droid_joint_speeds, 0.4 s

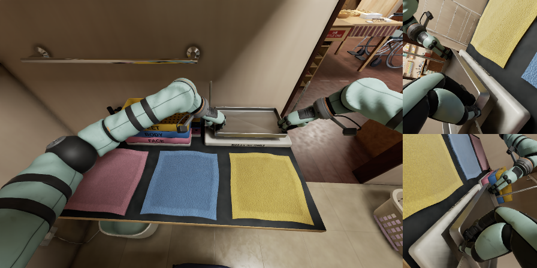R joints 78 77 -62 86 139 -64 -64, 613 -274 78, 34 1 -94, -2 100 0, 0, tips 13 35 103, 18 44 105, 3 44 105. L joints 81 35 -50 86 94 -73 -15, 610 -19 78, 34 0 -94, -1 100 -1, 0, tips 13 -37 104, 17 -46 105, 5 -46 106. Torso joints 129. Base. Head 3 32. Camera 232 4 470, 66 5 -75, 5 -100 -2

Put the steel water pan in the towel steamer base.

[-0.06, -0.03, 0.00, -0.01, -0.04, 0.05, -0.05, 0.99, 0.000, 0.000, 0.000, 0.000, 0.000, 0.000, 0.000, 0.000, 0.000, -0.05, -0.02, -0.01, -0.01, -0.05, 0.05, -0.04, 1.00, 0.000, 0.000, 0.000, 0.000, 0.000, 0.000, 0.000, 0.000, 0.000, 0.000, 0.000, 0.000, 0.000, 0.00, 0.00]
